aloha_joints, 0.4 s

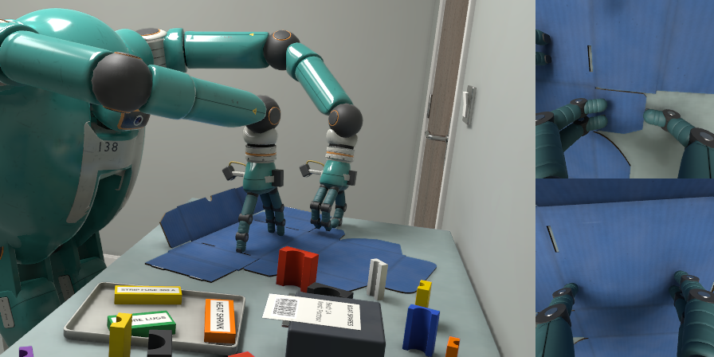R joints 93 31 -81 85 83 -78 -15, 488 -1 17, 8 1 -100, 2 100 1, 126, tips 0 -74 146, 12 75 146, -12 71 148. L joints 101 49 -108 73 120 -56 -58, 563 176 5, 1 -18 -98, 2 98 -18, 43, tips 0 31 129, 12 -29 131, -12 -29 131. Torso joints 474. Base. Camera 1014 -1120 393, -41 89 -21, 89 44 9
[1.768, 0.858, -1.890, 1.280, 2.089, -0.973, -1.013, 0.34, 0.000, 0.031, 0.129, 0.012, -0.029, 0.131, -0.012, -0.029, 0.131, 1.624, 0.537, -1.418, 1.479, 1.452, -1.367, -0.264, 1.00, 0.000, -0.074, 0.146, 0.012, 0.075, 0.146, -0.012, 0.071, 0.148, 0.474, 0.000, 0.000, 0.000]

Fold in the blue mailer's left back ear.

[1.801, 0.861, -1.876, 1.298, 2.089, -0.998, -0.985, 0.25, 0.000, 0.029, 0.129, 0.012, -0.029, 0.131, -0.012, -0.029, 0.131, 1.609, 0.539, -1.427, 1.477, 1.448, -1.360, -0.262, 0.91, 0.000, -0.071, 0.147, 0.012, 0.072, 0.148, -0.012, 0.065, 0.150, 0.473, 0.000, 0.000, 0.000]
